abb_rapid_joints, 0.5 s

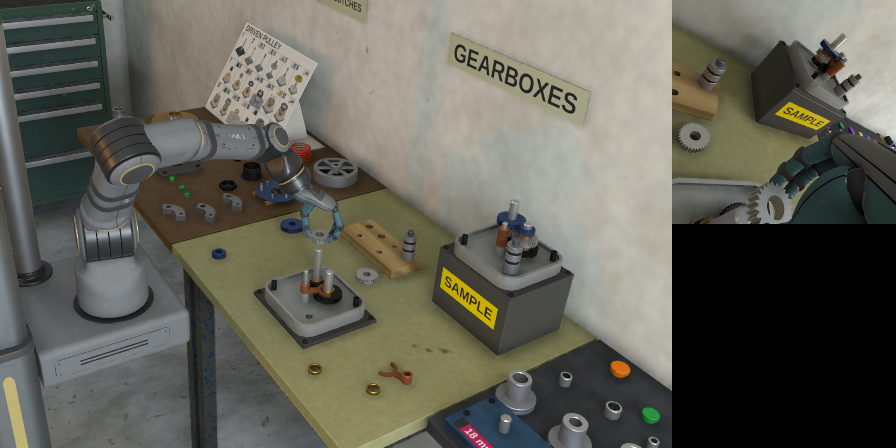R joints 102 35 104 123 -74 58 78, 442 -127 165, -1 -1 -100, 75 -66 0, 29, tips 13 18 105, 20 59 105, 5 60 106. Torso joints 538. Base. Camera -259 -1198 947, 49 71 -51, 84 -54 6
MoveAbsJ [101.7,34.8,104.5,123.0,-74.4,57.5,77.6], vmax, fine, tool0;
g_MoveTo 29.2;
Set_thumb [12.6,17.5,104.7];
Set_index [20.0,59.0,105.5];
Set_middle [4.8,59.7,105.5];
Set_torso [537.9];
Set_base [0.0,0.0,0.0];

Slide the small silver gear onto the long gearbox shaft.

MoveAbsJ [97.7,32.5,99.1,124.7,-76.9,54.4,82.2], vmax, fine, tool0;
g_MoveTo 14.6;
Set_thumb [13.5,26.6,103.3];
Set_index [19.4,54.8,104.6];
Set_middle [5.2,56.0,104.4];
Set_base [-0.2,0.0,0.0];
